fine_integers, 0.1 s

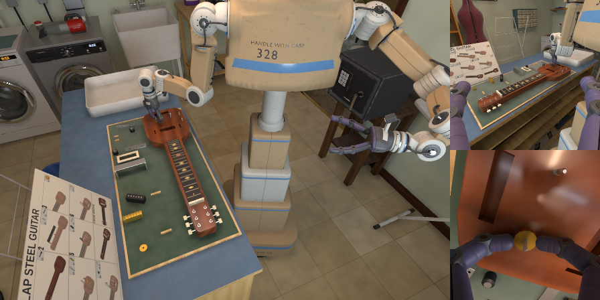R -45 -566 56, -1 0 -100, 71 71 0, 23, tips 0 -20 130, 0 19 130. L 380 128 372, -25 -97 -7, -97 25 0, 126, tips 0 75 146, 0 -74 147. Base. Camera 967 -168 888, -70 -4 -71, -5 100 -1
-4526,-56621,5621,-12033,-28940,-18,2270,0,-2024,12972,0,1906,13015,38045,12807,37226,10653,-13729,9885,12610,0,7457,14601,0,-7409,14653,0,0,0

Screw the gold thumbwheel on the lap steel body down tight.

-4523,-56642,5632,-12101,-28908,-13,1831,0,-1744,13017,0,1782,13066,38044,12831,37223,10654,-13724,9883,12610,0,7458,14600,0,-7410,14652,-12,0,-3
